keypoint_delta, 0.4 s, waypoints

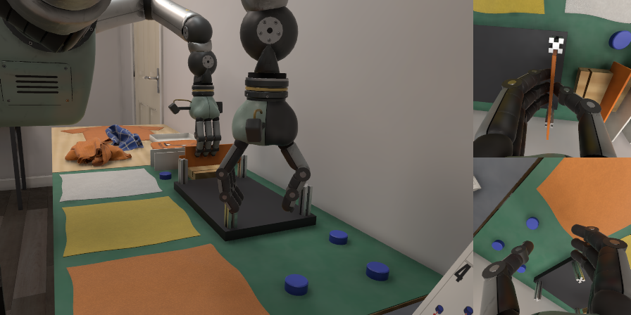R 44 185 518, 1 100 1, -99 1 16, 59, tips 0 -39 145, 23 38 147, 0 38 147, -23 38 147. L -81 219 991, 4 100 -6, -43 7 90, 0, tips 0 8 145, 23 -8 146, 0 -8 146, -23 -8 147. Base. Camera 330, 1 23 97, 100 -4 0

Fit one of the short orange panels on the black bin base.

R501500500504501499495501501i500500500m500500501r500500500 L500525500499499499499499499t500471481i500517492m500517492r500520490 B500500500
